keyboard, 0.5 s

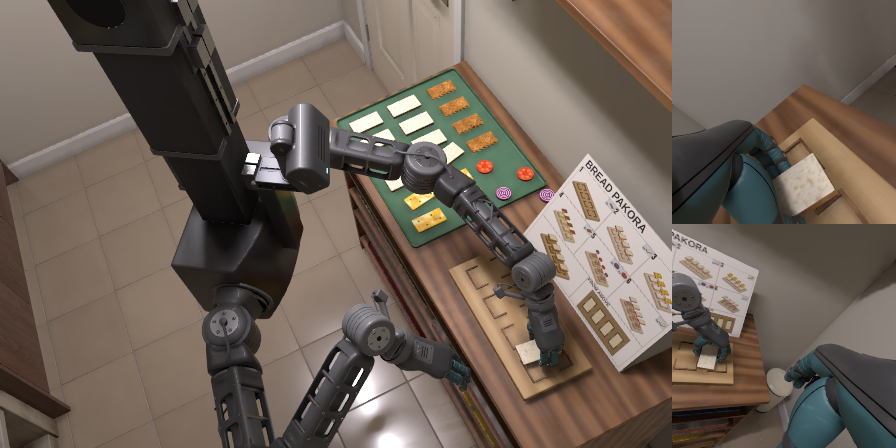R 4 1270 449, 0 100 0, 98 0 -21, 96, tips 15 -12 123, 21 106 124, 4 106 125, -13 107 122. L 256 1566 590, 0 100 0, -28 0 96, 47, tips 15 -15 124, 24 -77 125, 6 -78 125, -10 -41 65. Base. Camera 2404, -12 84 53, 99 14 0

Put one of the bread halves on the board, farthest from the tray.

L> r4 x20 thumb -1 -5 0 index 1 5 0 middle 0 4 -1 ring 0 0 -4
